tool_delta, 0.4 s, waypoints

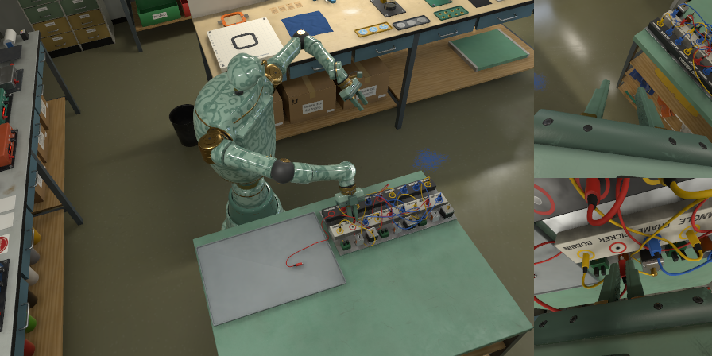R 221 1549 1042, 15 84 -52, 96 1 29, 11. L 322 1400 1576, 59 71 -39, -55 -1 -84, 40. Base. Camera 1640, -7 77 64, 100 9 0

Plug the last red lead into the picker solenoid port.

R502500503500500500489 L500500500 B500500500
